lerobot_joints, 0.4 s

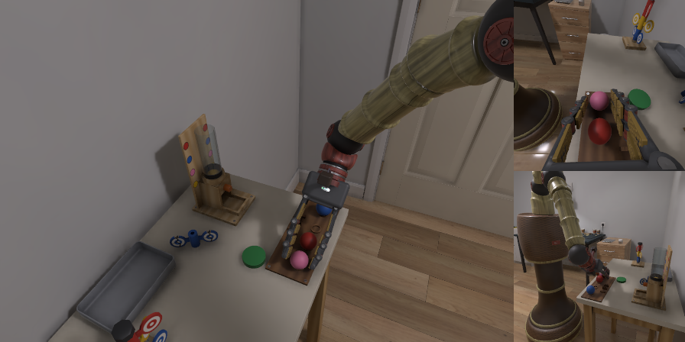R joints 10 59 56 29 43 74 22, 604 81 36, -28 72 -63, 88 46 13, 48. Torso joints 369. Camera 287 390 667, 63 -42 -66, -60 -80 -7
{"j1.pos": 10.5, "j2.pos": 59.0, "j3.pos": 55.7, "j4.pos": 28.8, "j5.pos": 43.3, "j6.pos": 74.3, "j7.pos": 21.6, "grip.pos": 36, "t1.pos": 368.9}

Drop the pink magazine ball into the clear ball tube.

{"j1.pos": 10.4, "j2.pos": 58.8, "j3.pos": 55.9, "j4.pos": 28.9, "j5.pos": 43.2, "j6.pos": 74.0, "j7.pos": 21.5, "grip.pos": 24, "t1.pos": 368.9}
